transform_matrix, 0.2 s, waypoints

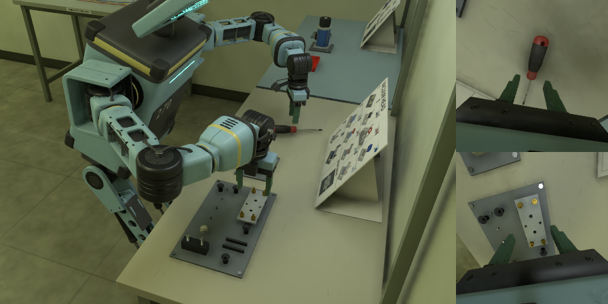R 446 -171 87, 0 2 -100, 100 -1 0, 72. L 454 298 70, 0 0 -100, -44 90 0, 48. Base. Camera 694 -1068 856, -28 77 -57, 94 35 1
right matrix: 0.013 1.000 0.000 0.446 1.000 -0.013 0.024 -0.171 0.024 0.000 -1.000 0.087; gripper: 0.072
left matrix: -0.900 -0.437 0.002 0.454 -0.437 0.900 -0.002 0.298 -0.001 -0.003 -1.000 0.070; gripper: 0.048
base: 0.000 0.000 0.000

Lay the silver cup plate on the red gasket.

right matrix: 0.014 1.000 0.002 0.447 1.000 -0.014 0.021 -0.175 0.021 0.002 -1.000 0.078
left matrix: -0.900 -0.437 0.003 0.455 -0.437 0.900 -0.002 0.299 -0.002 -0.003 -1.000 0.070
